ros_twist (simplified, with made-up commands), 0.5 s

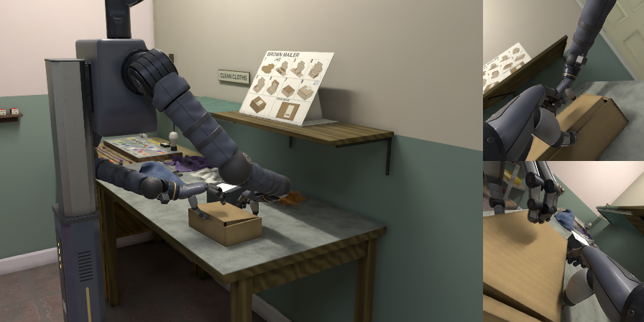R 462 -46 46, -3 34 -94, -11 93 34, 88, tips 15 -5 125, 20 98 125, 4 97 125, -12 98 122, -27 97 106. L 325 -59 102, 62 -17 -77, -74 20 -64, 61, tips 16 -7 124, 21 -83 126, 4 -83 125, -13 -83 122, -28 -85 110. Base. Camera -382 -1458 651, 49 84 -24, 86 -50 0

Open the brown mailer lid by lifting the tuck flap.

right_twist: {linear: {x: 0.000, y: 0.000, z: 0.000}, angular: {x: 0.00, y: 0.00, z: 0.00}}
right_gripper: {position: 0.064}
right_thumb: {thumb_x: 0.000, thumb_y: 0.034, thumb_z: 0.004}
right_index: {index_x: -0.001, index_y: -0.018, index_z: 0.002}
right_middle: {middle_x: 0.000, middle_y: -0.008, middle_z: 0.000}
right_ring: {ring_x: 0.000, ring_y: 0.000, ring_z: 0.000}
right_little: {little_x: 0.000, little_y: 0.000, little_z: 0.000}
left_twist: {linear: {x: 0.014, y: 0.002, z: 0.055}, angular: {x: 0.00, y: 0.00, z: 0.00}}
left_gripper: {position: 0.046}
left_thumb: {thumb_x: -0.001, thumb_y: -0.009, thumb_z: 0.001}
left_index: {index_x: 0.000, index_y: 0.000, index_z: 0.000}
left_middle: {middle_x: 0.000, middle_y: 0.000, middle_z: 0.000}
left_ring: {ring_x: 0.000, ring_y: 0.000, ring_z: 0.000}
left_little: {little_x: 0.000, little_y: 0.000, little_z: 0.000}
cmd_vel: {linear: {x: 0.000, y: 0.000}, angular: {z: 0.000}}
